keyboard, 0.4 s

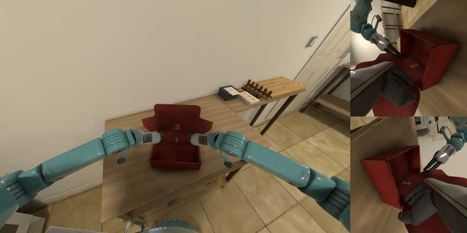R 120 486 351, 17 71 68, -98 9 16, 30, tips 15 21 124, 21 66 125, 4 67 126. L -107 469 359, -8 66 74, -100 -7 -5, 18, tips 16 -31 123, 21 -63 125, 5 -64 125. Base. Camera 582, 0 69 72, 100 0 0

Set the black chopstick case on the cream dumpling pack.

R> d8 r25 s19 k11 e2 j4 z15 index 0 5 0 middle 0 5 0 L> a23 r12 s36 k13 q6 l4 z48 thumb 0 25 1 index 0 -24 0 middle 0 -24 1
